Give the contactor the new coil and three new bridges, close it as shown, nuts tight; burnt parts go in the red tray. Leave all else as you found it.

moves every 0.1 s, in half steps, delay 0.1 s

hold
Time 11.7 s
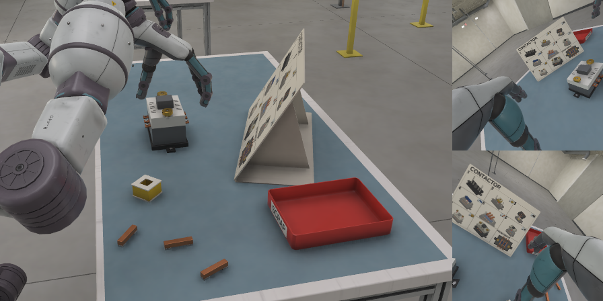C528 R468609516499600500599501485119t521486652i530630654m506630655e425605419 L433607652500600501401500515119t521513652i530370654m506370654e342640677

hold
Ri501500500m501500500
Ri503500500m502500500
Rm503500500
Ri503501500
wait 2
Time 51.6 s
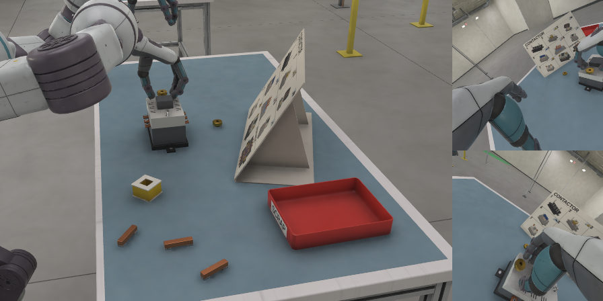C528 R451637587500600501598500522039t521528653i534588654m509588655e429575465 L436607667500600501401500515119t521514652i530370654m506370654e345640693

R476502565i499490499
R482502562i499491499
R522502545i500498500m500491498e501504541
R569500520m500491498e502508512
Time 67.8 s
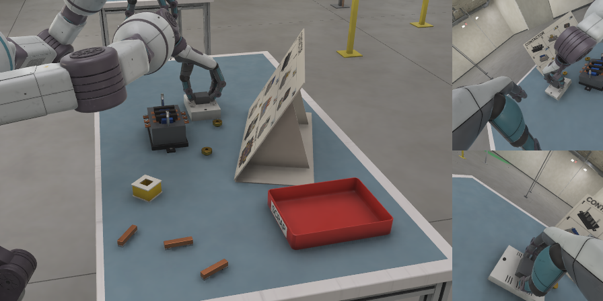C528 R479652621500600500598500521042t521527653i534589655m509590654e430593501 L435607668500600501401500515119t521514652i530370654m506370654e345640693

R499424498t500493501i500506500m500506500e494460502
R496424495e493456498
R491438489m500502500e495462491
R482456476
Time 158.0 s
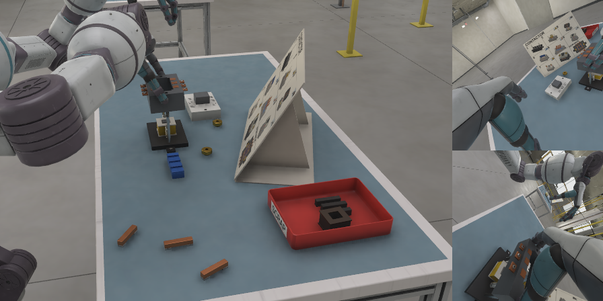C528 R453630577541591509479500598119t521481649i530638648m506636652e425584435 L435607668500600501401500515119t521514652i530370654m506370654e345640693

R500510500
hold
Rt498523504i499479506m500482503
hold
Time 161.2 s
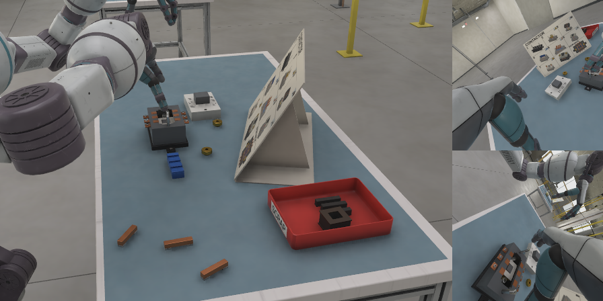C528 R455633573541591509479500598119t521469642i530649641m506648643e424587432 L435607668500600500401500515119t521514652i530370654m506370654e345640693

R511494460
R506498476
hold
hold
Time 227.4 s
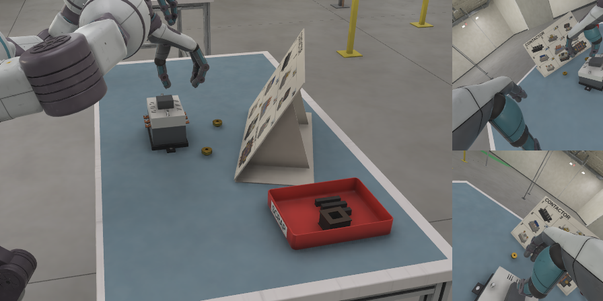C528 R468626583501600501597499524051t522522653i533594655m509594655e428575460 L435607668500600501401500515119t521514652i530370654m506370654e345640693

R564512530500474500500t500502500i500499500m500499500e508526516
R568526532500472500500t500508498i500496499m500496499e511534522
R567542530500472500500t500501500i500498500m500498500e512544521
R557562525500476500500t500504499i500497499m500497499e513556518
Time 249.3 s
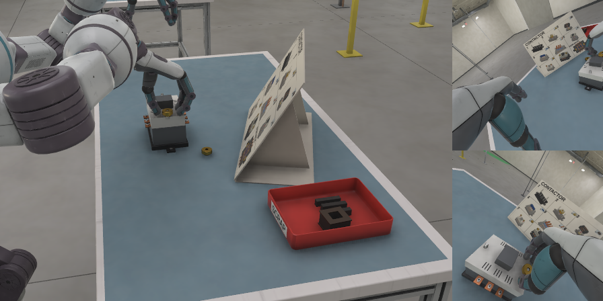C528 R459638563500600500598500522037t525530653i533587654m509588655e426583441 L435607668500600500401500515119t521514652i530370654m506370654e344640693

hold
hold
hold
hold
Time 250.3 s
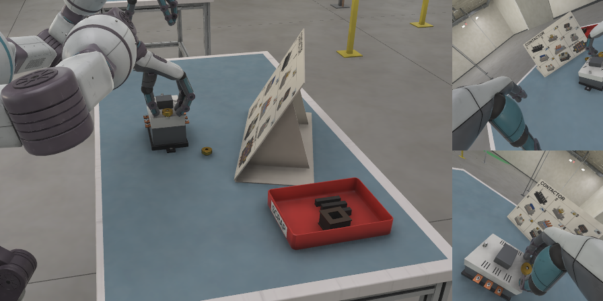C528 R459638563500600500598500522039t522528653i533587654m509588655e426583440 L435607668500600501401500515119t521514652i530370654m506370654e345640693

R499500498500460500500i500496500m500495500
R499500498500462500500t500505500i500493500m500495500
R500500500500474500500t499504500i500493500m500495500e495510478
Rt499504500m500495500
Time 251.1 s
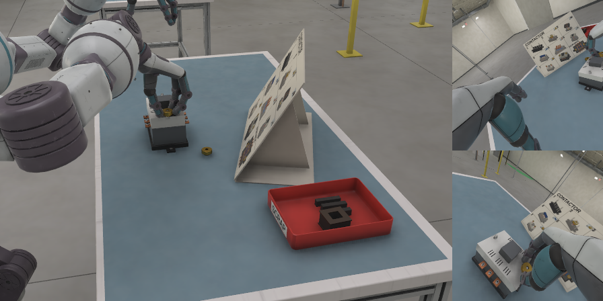C528 R459638563500600500588500548020t521536654i534576655m509578655e425587434 L435607668500600500401500515119t521514652i530370654m506370654e345640693

R498502501499538498500t502520495i498492496m500493496
R500500500499540498500t503530490i497488494m499488494e507478536
R502500499500540500500t504524493i498489496m499490496
R502500499500540500500
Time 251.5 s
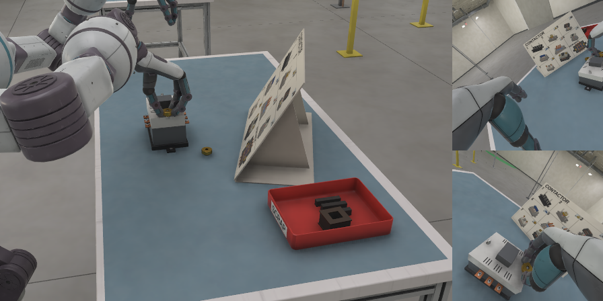C528 R459638563500600500597500526016t519539653i534574654m509576654e426584439 L435607668500600501401500515119t521514652i530370654m506370654e344640693

R503500497500540500500t507525492i497489496m500488495e505480537
R503500497499540498500t509528490i497487495m500487494
R503500497497542500500t510529490m499486494
R503500497497542500500t511529490
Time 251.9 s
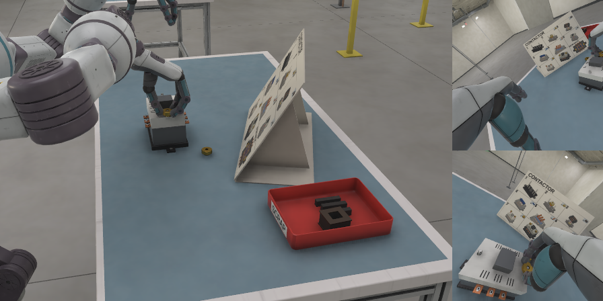C528 R459638563500600501600500499014t516540652i535573654m509576654e427581447 L435607668500600501401500515119t521514652i530370654m506370654e345640693

R503500497498542501500
R502500496500542500500e503484541
R502500496500542500500t513529490e498466541
R502500496497538500500e493454542
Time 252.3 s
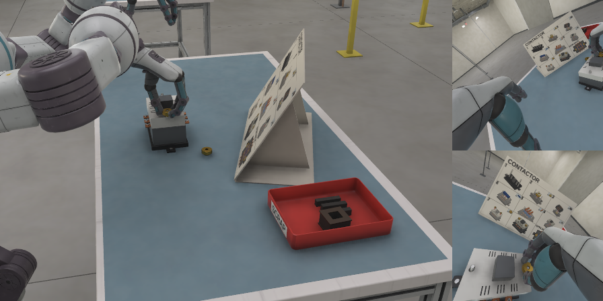C528 R459638563500600501596501471014t515540652i535572654m508576654e429579455 L435607668500600501401500515119t521514652i530370654m506370654e345640693

R502500496497526500500
Rt515530489i496487495
hold
Rt517529489m500484493
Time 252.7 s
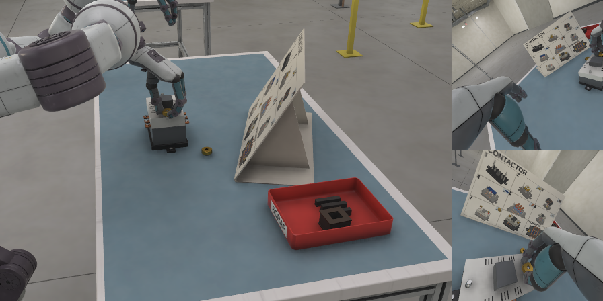C528 R459638564500600500590500456013t514540652i535572654m508577654e428574461 L435607668500600500401500515119t521514652i530370654m506370654e345640693

hold
Rt509515496i497494498m500492497
R502498493t499500500i500499500m499500500
Ri500501500
R500496494t501500500m499501500
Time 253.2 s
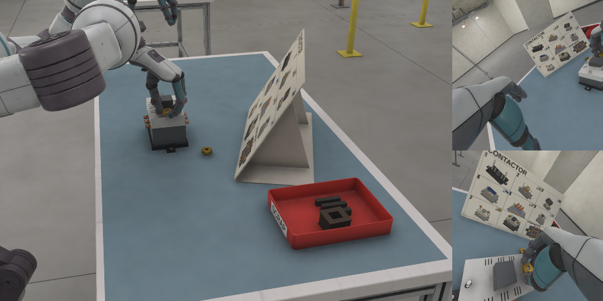C528 R459638563500600500590500456016t514539652i536573654m508578654e428574461 L435607668500600500401500515119t521514652i530370654m506370654e345640693

R499486496t501500500i499501500m500501500
R499470498m500502500e490468501
R503456497500498500500t501496499i500504499m500505500e483450499
R509450498500490500500t504493500i500510500m501508500e483454489
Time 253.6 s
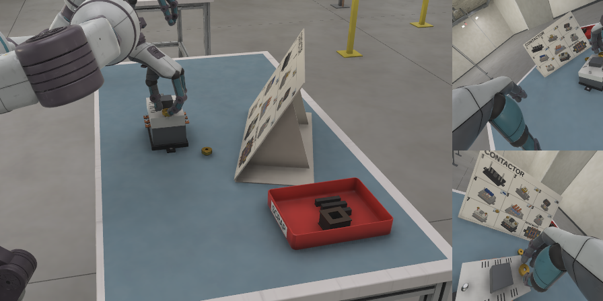C528 R459634563500600500589500455019t514538653i535575654m508579654e427571460 L436607667500600501401500515119t521514652i530370654m506370654e345640693

R516462492500480500500t505491500i499512500m501510500
R525478487500470500500t505493501i498509501m501506500
R531494484500464500500m501502500
R532498486500462500500
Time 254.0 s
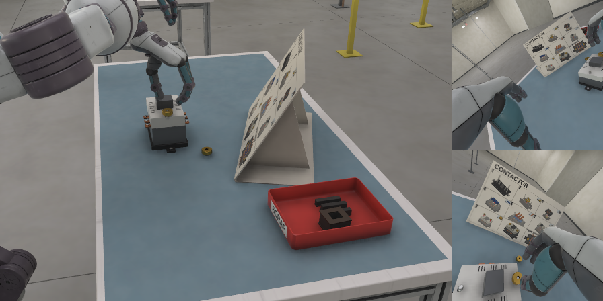C528 R463628561500600500595500469038t520529653i534587654m509589654e425565456 L435607668500600500401500515119t521514652i530370654m506370654e344640693

R532500486501460502500t501500500
R532500486503460500500e495522447
R534500485502460499500t501500500e493520448
R534500485502460499500e493524448
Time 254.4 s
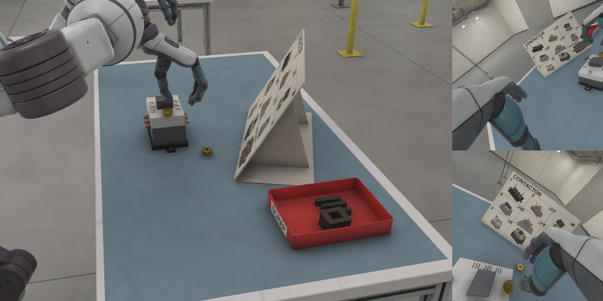C528 R469628558500600500600500496039t521528653i534587655m509588654e424569446 L435607668500600500401500515119t521514652i530370654m506370654e344640693

R534500485502460499500e493524451
R533500483503460500500
R531500484503460500500
R533502483502460499500
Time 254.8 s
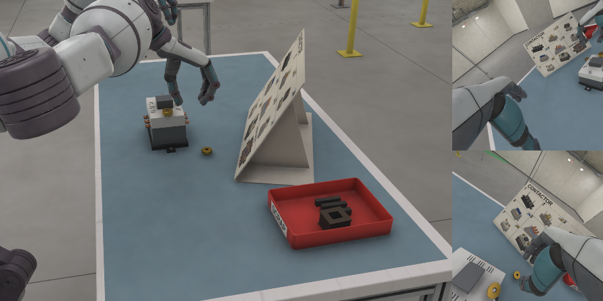C528 R476627555500600500597500524040t521528653i534587655m509588654e423574437 L435607668500600500401500515119t521514652i530370654m506370654e344640693

R532504486500462500500
R531510487500466500500
R525524489501472502500
R516538492503482500500e500534482
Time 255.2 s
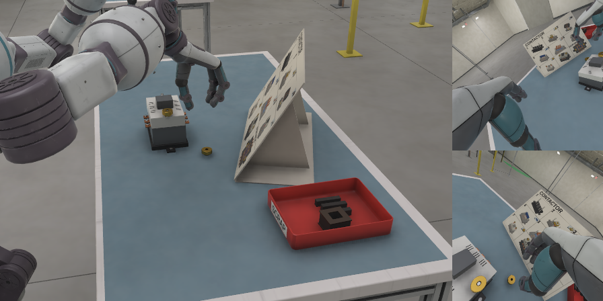C528 R482629552500600499588500548040t521528653i534587655m509588654e422580430 L435607668500600500401500515119t521514652i530370654m506370654e344640693

R509548495503490500500e501528489
R502554499
R500558500
R500562500
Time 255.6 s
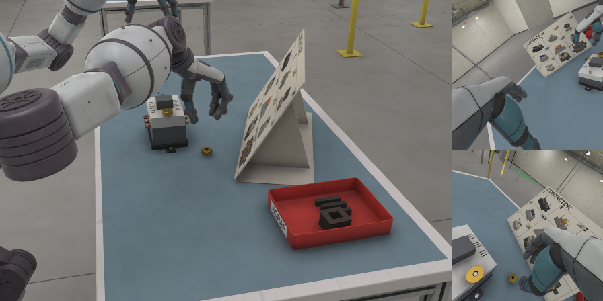C528 R484639551500600500584500554040t521528653i534587655m509588654e423587428 L435607668500600501401500515119t521514652i530370654m506370654e345640693

R500558500
R500550500e504524502
R500534500e503512503
R500516500
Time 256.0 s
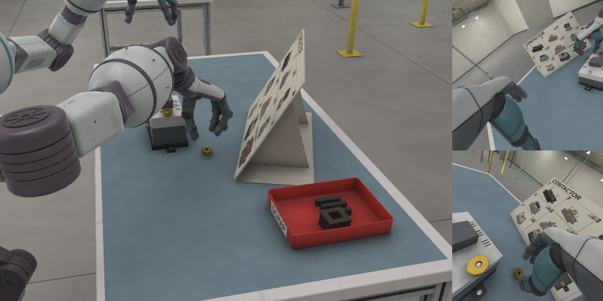C528 R484650551500600500584500554040t521528653i534587655m509588654e423593427 L435607668500600501401500515119t521514652i530370654m506370654e344640693

hold
hold
R500500500
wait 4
R501500502
hold
hold
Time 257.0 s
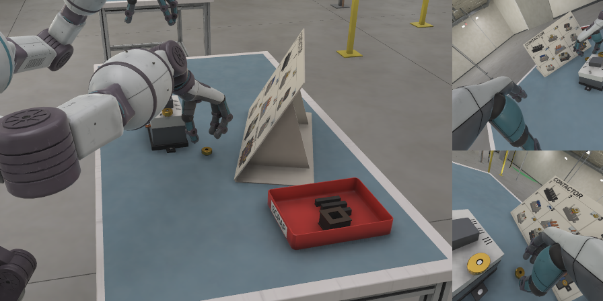C528 R484651551500600500584500554040t521528653i534587655m509588654e423594427 L435607668500600501401500515119t521514652i530370654m506370654e344640693

R498500501
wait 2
R500518500
R500536500
R500548500
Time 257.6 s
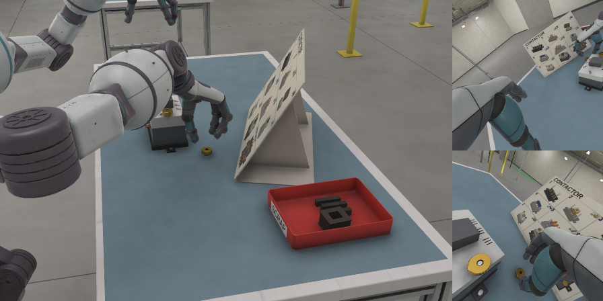C528 R484652552500600500584500554040t521528653i534587655m509588654e424595427 L435607668500600501401500515119t521514652i530370654m506370654e344640693

R501546502e504520505
R501538502
R500524500
R498512501
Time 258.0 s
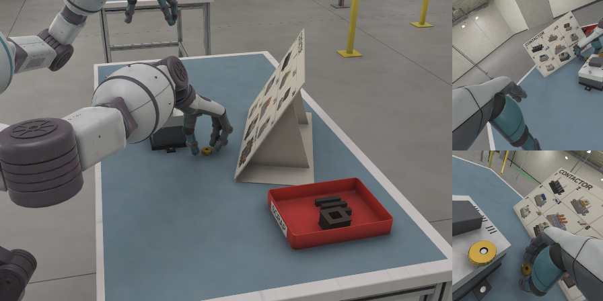C528 R484661552500600500584500554040t521528653i534587655m509588654e424599428 L435607668500600501401500515119t521514652i530370654m506370654e344640693

hold
R500504500
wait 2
R500502500t501503500i500496500m500497500
R500500500t500504500i500495500m500495500
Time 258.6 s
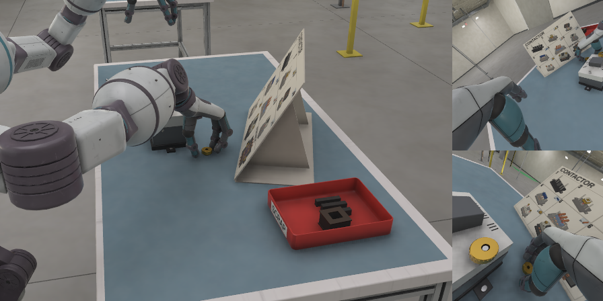C528 R484662552500600500584500554039t521528653i534587655m509588654e424600428 L435607668500600501401500515119t521514652i530370654m506370654e344640693

R500498500t500504500i500494500
Rt500504500i500494500m500495500
Rt500504500i500494500m500495500
Ri500494500m500495500
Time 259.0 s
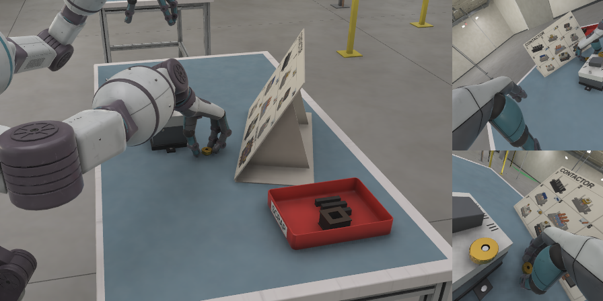C528 R484662552500600500584500554028t521532653i534580655m509582654e424600428 L435607668500600501401500515119t521514652i530370654m506370654e344640693

Rt500504500i500494500m500495500
Rt500504500i500494500m500495500
Rt500504500i500494500m500499500
Rt500501499i500498499m500499499
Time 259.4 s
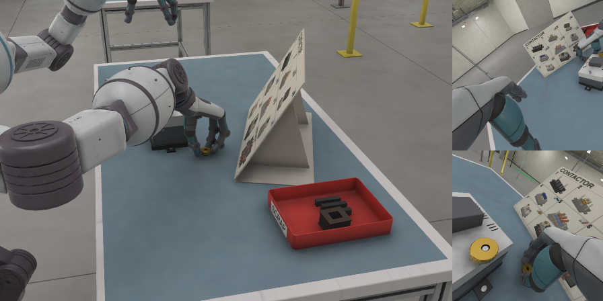C528 R484662552500600500584500554020t521535653i534574655m509577655e424600428 L435607668500600501401500515119t521514652i530370654m506370654e344640693

Rt501506498i499497498m499497498
Rt501510497i499496498m499495498
Rt501509498i499497499
R500498500
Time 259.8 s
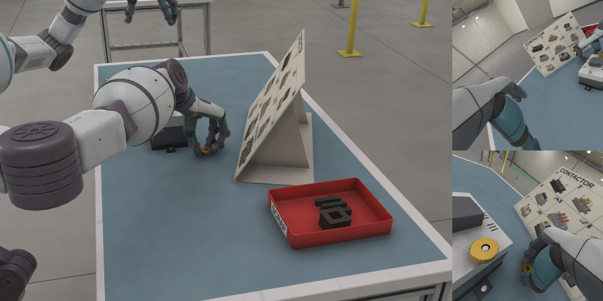C528 R484662552500600500584500554018t521536653i534573654m509577654e424600428 L435607668500600501401500515119t521514652i530370654m506370654e344640693

R500490500i499496499
R500476500
R498450501
R497426503e496454501
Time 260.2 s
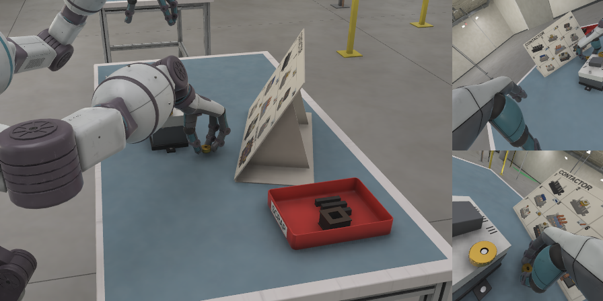C528 R484659552500600500584500554018t521536653i534573655m509577654e424599428 L435607668500600501401500515119t521514652i530370654m506370654e344640693

R497404505t500509498e496444508
R494396508i499495498e495438509
R492406509498498501500
R491422511t501509498
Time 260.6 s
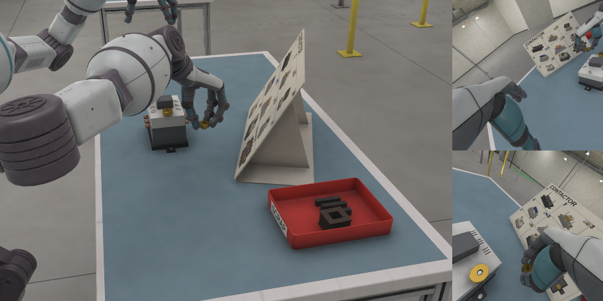C528 R483640553500600501584500554018t521537653i534573654m509577654e423589428 L435607668500600501401500515119t521514652i530370654m506370654e344640693

R485442520500498500500t501510498
R477458532500496500500m500495498
R465476548500494500500
R453488563500494500500e511482541
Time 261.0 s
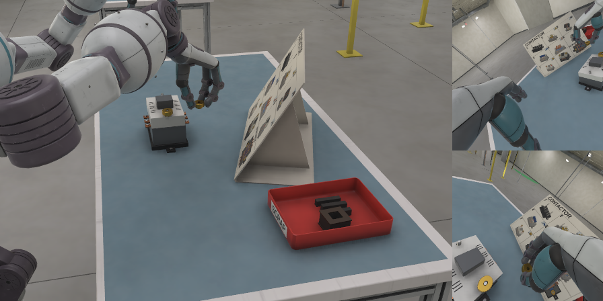C528 R479629558500600500583500556017t521537653i534573654m509577654e423583432 L435607668500600501401500515119t521514652i530370654m506370654e345640693

R441496576500494500500e512478552
R434498586500492500500e513478559
R428498592500490500500
R431498592500490500500
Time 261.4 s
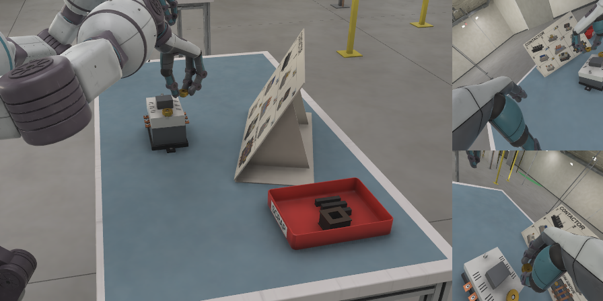C528 R467628574500600500580500560017t521537653i534573654m509577654e426579441 L435607668500600501401500515119t521514652i530370654m506370654e344640693

R437496581500492500500
R446500569500494500500
R459508550500494500500e505492540
R474520535
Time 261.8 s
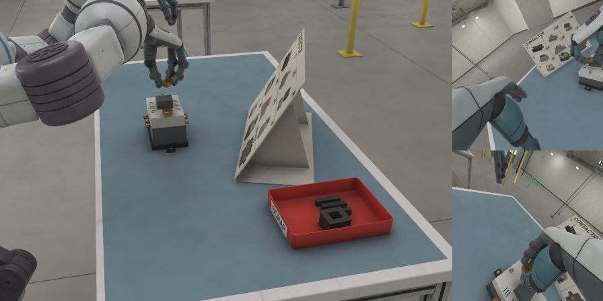C528 R455628589500600500577500564017t521537653i534573654m509577654e428577455 L435607668500600501401500515119t521514652i530370654m506370654e345640693

R487530516
R497534505
R502522499
R502508499
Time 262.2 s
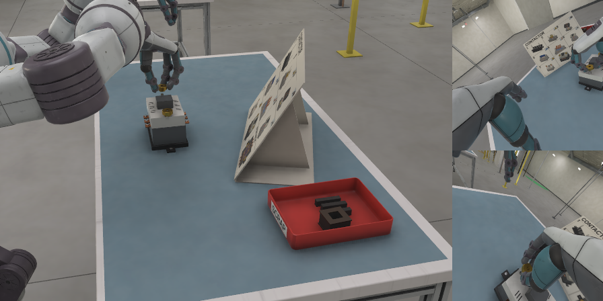C528 R453633593500600500576500565017t521537653i534573654m509577654e429578459 L435607668500600501401500515119t521514652i530370654m506370654e344640693

hold
hold
R500500500
hold
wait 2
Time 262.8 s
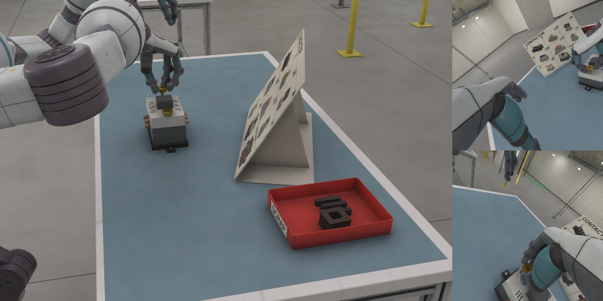C528 R453634593500600500576500565017t521537653i534573654m509577654e429579459 L435607668500600501401500515119t521514652i530370654m506370654e344640693

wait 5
R498502501
R497506503
R497508503
R500510500500502500500
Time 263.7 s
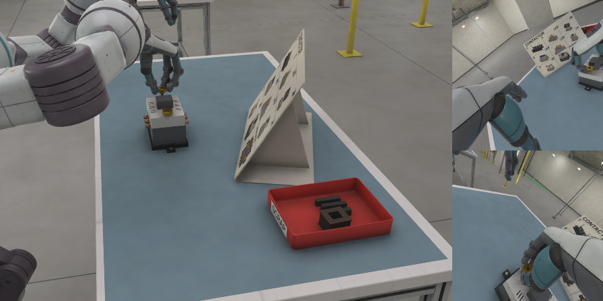C528 R452635593500600500576500565017t521537653i534573654m509577654e429579459 L435607668500600501401500515119t521514652i530370654m506370654e344640693

R500512500500516500500
R500512500500530500500
R500510500500538500500e498480525
R500506500500538500500e496474529
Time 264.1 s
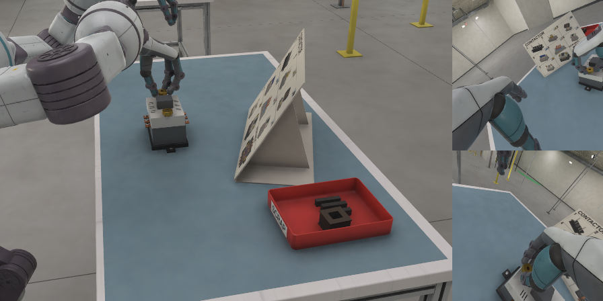C528 R452637593500600500584500554017t521537653i534573654m509577654e430579461 L435607668500600501401500515119t521514652i530370654m506370654e344640693

R500502500500540500500
R500502500500540500500
R500504500499540498500t502511497
R502504499499540498500
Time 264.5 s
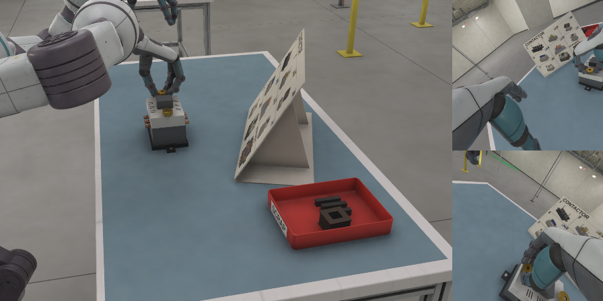C528 R452637593500600501596500529017t520537653i534573654m509577654e429575467 L435607668500600501401500515119t521514652i530370654m506370654e344640693

R502502499497540500500e496484542
R502502499498536501500
R500504500498524501500
hold
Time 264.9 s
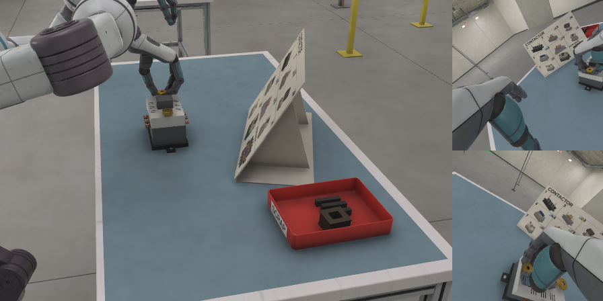C528 R452637593500600501600500503017t521537652i534573654m509577654e428573475 L435607668500600501401500515119t521514652i530370654m506370654e344640693

hold
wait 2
R502502499t501505499i499497499m500497499
R502500499500498500500t501500500i500499500m500499500
R500500500500488500500t500499500i500501500m500501500
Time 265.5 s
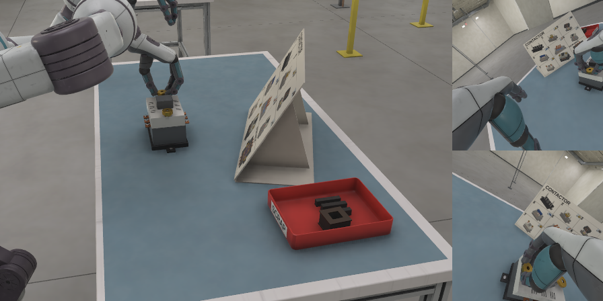C528 R452637593500600500600500501017t521537653i534573654m509577654e428573477 L435607668500600501401500515119t521514652i530370654m506370654e344640693

R499500498500476500500e501502476
R497498497500470500500t500499500i500501500m500501500
R496496501500472500500i500501500m500501500
R491496523500482500500t500495500i500505500m500506500
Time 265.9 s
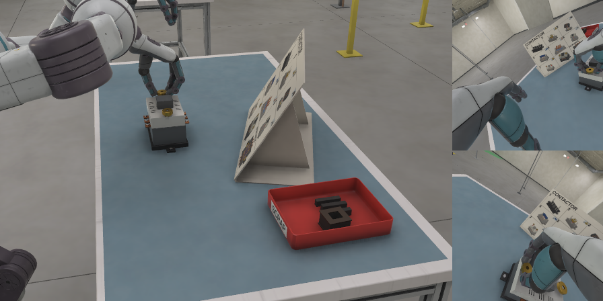C528 R452637592500600500599500516021t521535653i534576655m509578654e429573473 L435607668500600500401500515119t521514652i530370654m506370654e344640693

R482498541t500492500i500513499m500511500e500500531
R466500537m500511499e497490534
R458500515m500509499
R479498481t501499500i499502500m500501500
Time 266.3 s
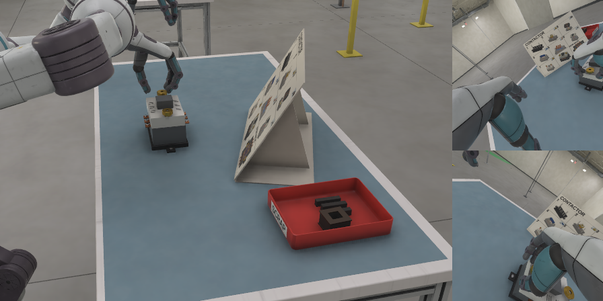C528 R448637599500600499598500521040t521528653i534587654m509590654e429573476 L435607668500600500401500515119t521514652i530370654m506370654e344640693

R507500455m500498501
R515502437501500502500m500493500
R513502434m499488499e497500434
R543500458i500498500m499488498e499506462
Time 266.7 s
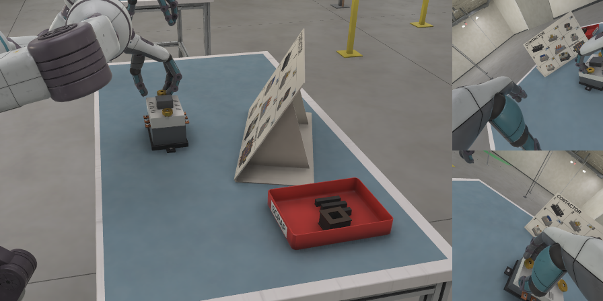C528 R448636591500600501597500522046t522528653i535594655m510594656e429573470 L436607668500600500401500515119t521514652i530370654m506370654e344640693

R575500490i498491500e502510490
R557502525i499494500m500501500
R514502548i500499500
R489502561
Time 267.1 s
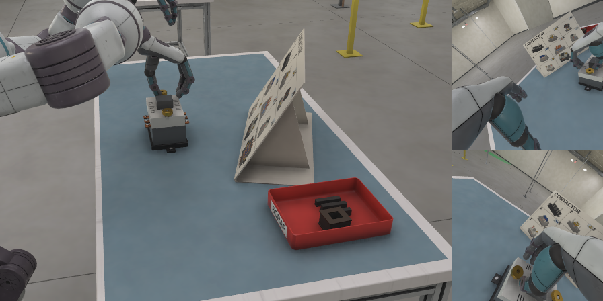C528 R458637590499600500598501522040t519526653i533587655m509586654e429574467 L435607667500600501401500515119t521514652i530370654m506370654e344640693

R485498563t506504501
R455500540t508509500i500501500m500501500e497488539
R423502507t504508500e493478511
R443500472t500502500
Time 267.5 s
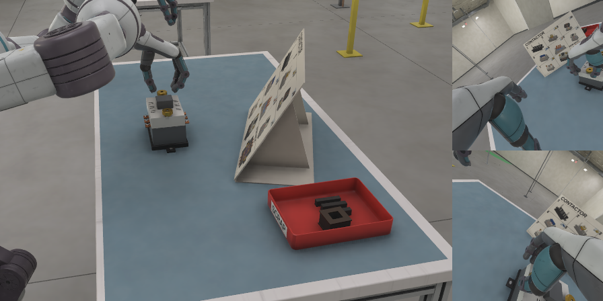C528 R451637600499600500598501522039t522528653i534588655m509588654e429574477 L435607668500600500401500515119t521514652i530370654m506370654e344640693

R489498449t499500500
R514500436t499499500
R514502433m497490498
R543502458m498488497e499504464
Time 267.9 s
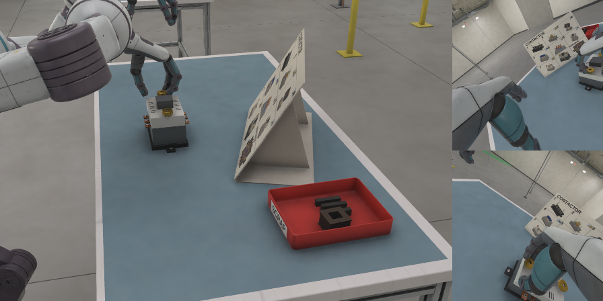C528 R448637591500600501597500523044t522529653i535593655m510594656e429573470 L436607668500600500401500515119t521514652i530370654m506370654e344640693

R575502490i498491499m499495499e502508496
R557500525i499494499m501500500
R516502547i500499500m500503501
R490500560
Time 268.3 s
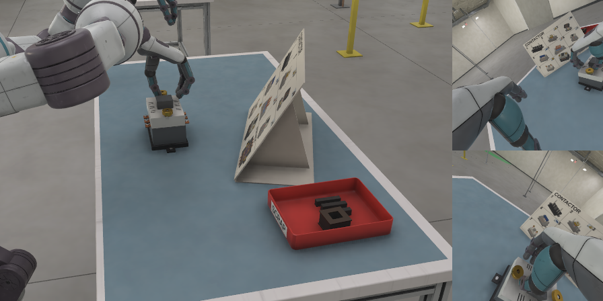C528 R458637590499600500598501522040t519526653i534587654m509586654e429575467 L435607667500600501401500515119t521514652i530370654m506370654e344640693

R485498563
R454500541t509509500e496488542
R424502509t506509499e493478511
R443500472t501502500
